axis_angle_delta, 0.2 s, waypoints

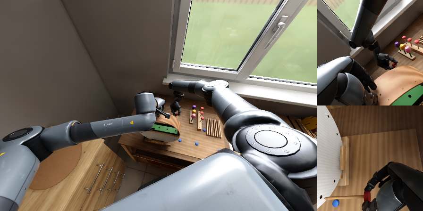R 502 -343 136, -81 2 -58, 53 42 -73, 6, tips 15 31 123, 25 63 124, 6 45 64, -14 43 56. L 434 -160 335, -1 0 -100, -74 68 0, 6, tips 17 -36 124, 24 -58 125, 6 -58 125, -13 -40 67. Base. Head -22 51. Camera 121 -29 819, 59 -24 -77, -38 -93 0

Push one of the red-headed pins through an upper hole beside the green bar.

right position: -0.5 0.1 -0.1; rotation: -0.12 -0.29 -0.95 1.6; gripper: 0.0; thumb: 0.6 2.0 -0.7; index: -0.2 -2.1 -0.8; middle: 0.0 0.0 0.0; ring: 0.0 0.0 0.0
left position: -0.1 0.0 -0.9; rotation: -0.97 0.20 -0.16 0.2; gripper: 0.6; thumb: 0.0 0.0 0.0; index: 0.0 0.0 0.0; middle: 0.0 0.0 0.0; ring: 0.0 0.0 0.0
base: 0.0 0.0 0.0
head: 0.1 0.0
